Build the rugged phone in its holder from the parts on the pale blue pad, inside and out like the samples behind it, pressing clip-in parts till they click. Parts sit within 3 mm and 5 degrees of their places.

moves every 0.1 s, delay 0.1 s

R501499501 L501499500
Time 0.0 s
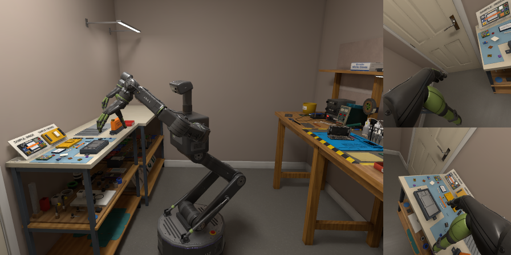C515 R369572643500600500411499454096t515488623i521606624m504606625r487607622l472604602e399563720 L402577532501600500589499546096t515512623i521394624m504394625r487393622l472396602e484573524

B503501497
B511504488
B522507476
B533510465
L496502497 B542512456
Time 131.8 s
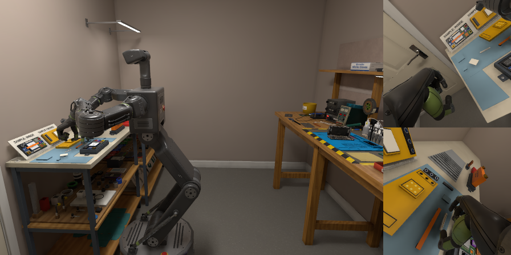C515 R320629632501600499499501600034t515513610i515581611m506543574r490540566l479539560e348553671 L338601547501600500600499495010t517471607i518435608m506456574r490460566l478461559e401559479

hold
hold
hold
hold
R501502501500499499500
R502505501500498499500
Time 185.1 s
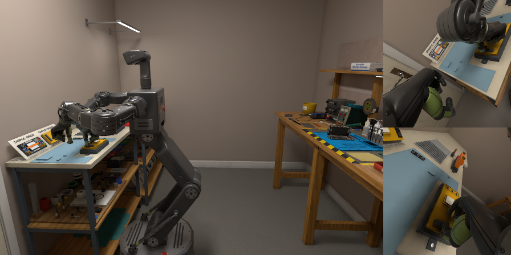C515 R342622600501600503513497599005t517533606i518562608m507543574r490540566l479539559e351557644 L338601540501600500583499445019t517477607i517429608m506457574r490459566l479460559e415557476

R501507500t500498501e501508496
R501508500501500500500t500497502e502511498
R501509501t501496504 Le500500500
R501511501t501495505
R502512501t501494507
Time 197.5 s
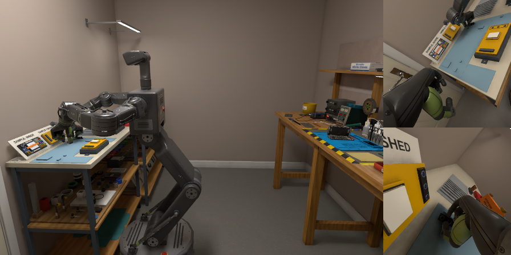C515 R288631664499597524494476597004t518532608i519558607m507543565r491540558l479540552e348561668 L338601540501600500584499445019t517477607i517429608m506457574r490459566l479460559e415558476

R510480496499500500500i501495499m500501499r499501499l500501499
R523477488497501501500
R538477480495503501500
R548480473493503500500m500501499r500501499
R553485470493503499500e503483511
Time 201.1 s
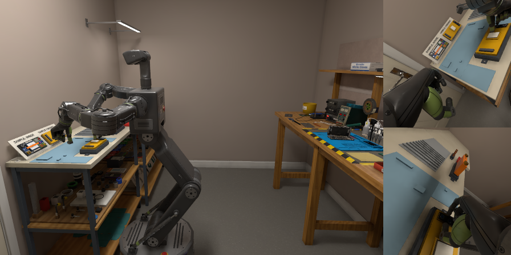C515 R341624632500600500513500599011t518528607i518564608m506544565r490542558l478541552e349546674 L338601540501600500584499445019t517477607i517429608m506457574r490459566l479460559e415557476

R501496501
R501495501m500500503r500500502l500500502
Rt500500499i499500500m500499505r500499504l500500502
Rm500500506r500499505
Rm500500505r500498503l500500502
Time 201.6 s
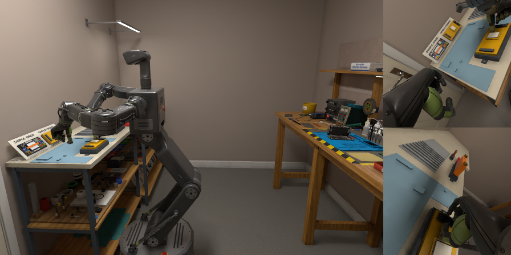C515 R341623632500600500513500599011t518528607i518564608m506544569r490541561l478541555e349546674 L338601540501600500584499445019t517477607i517429608m506457574r490459566l479460559e415557476

Rr500500502
Rr500500502
Rl501499503
R502499503
R506498510501500500500l501499502
R509497516503500500500
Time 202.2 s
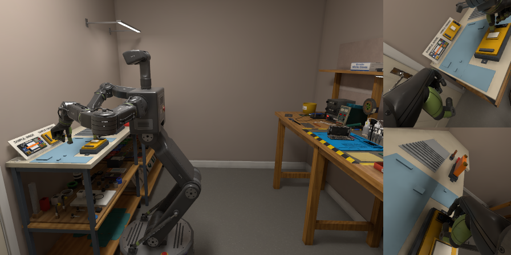C515 R342623633500600500513500599010t518529606i518564608m506544574r490540566l478540559e349546674 L338601540501600500584499445019t517477607i517429608m506457574r490459566l479460559e415557476

R506498513
R503501506
R501504501m500500501
R501505499
R501505499
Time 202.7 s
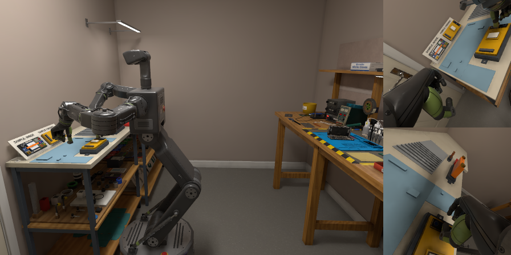C515 R344623637500600503513497599010t518529606i518564608m506544574r490540566l479539559e350545677 L338601540501600500583499445019t517477607i517429608m506457574r490459566l479460559e415557476

R501506500t500500501
R501507501t500499502
R501509501t500498503
R501510501t500497504
R502512501
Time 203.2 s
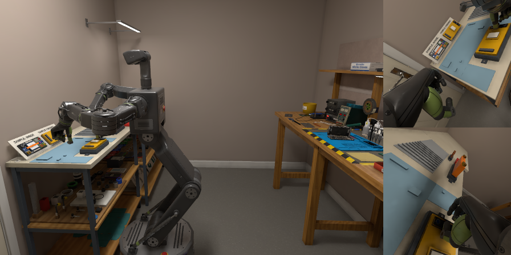C515 R343624636500600502513498599007t517532603i518564608m507544574r490540566l479539559e350546676 L338601540501600500584499445019t517477607i517429608m506457574r490459566l479460559e415557476

Rt501495506
R502511502t501494507
Rt501492508
hold
Rt501491509
Rt501490509
R502510502t501489510
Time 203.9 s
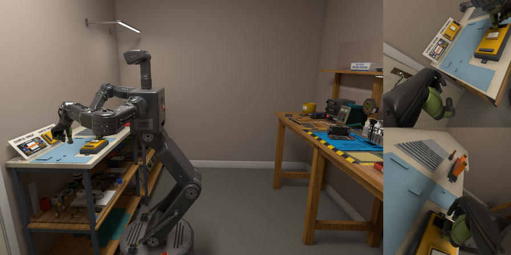C515 R343625636500600502513498599006t517533602i518564608m507544574r490540566l479539559e350547676 L339601540501600500584500445019t517477607i517429608m506457574r490459566l479460559e415557476

R502506503t501488510
R502502504
R502498503t501488508
R501494501501500499500t500483505i499507500
R501487501t498474503i498513500
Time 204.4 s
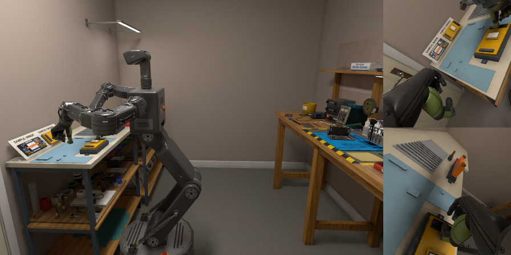C515 R344623638500600502513498599011t518528608i518564608m507544574r490540566l479539559e350545678 L338601540501600500583499445019t517477607i517429608m506457574r490459566l479460559e415557476

R503478505t497479500e504482503
R507466515t498498496e511462510
R510457527500500501500t500509495e520447519
R514457539499500501500t501511496e526455534
R517464546498500500500t500506498e531465544
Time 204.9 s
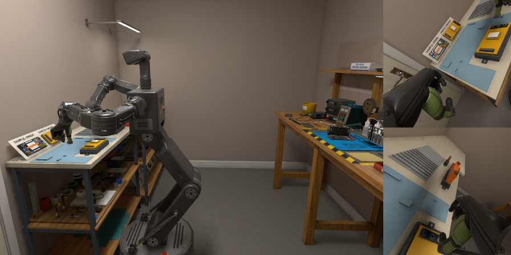C515 R346609643500600503513497599035t516510609i516577608m507544575r490540566l479539559e355530683 L338601540501600500584499445019t517477607i517429608m506457574r490459566l479460559e415557476

R516478542e529474536
R512490531499501500500e522486526
R507498517e511497515
R503501508e503501506
hold
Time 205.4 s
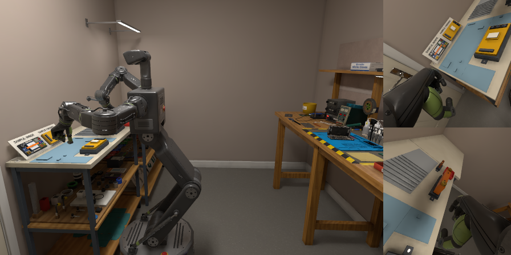C515 R352598662499600500513500599030t516516607i516577608m507544575r490540566l479539559e368519700 L338601540501600500584499445019t517477607i517429608m506457574r490459566l479460559e415557476

R501501501
hold
hold
hold
hold
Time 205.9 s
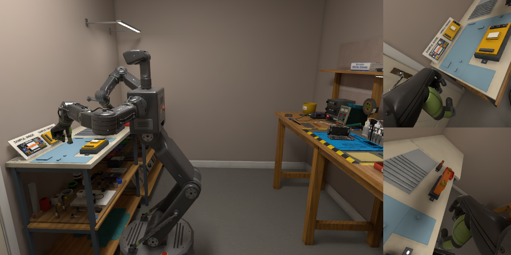C515 R352599662499600500513500599030t516516607i516577608m507544575r490540566l479539559e368519701 L338601540501600500584499445019t517477607i517429608m506457574r490459566l479460559e415557476

hold
hold
hold
hold
hold
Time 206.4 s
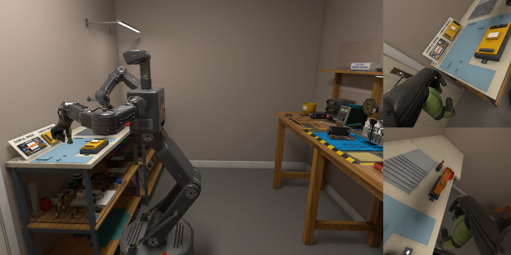C515 R352599662500600500513500599030t516516607i516577608m507544575r490540566l479539559e368519701 L338601540501600500584499445019t517477607i517429608m506457574r490459566l479460559e415557476

done
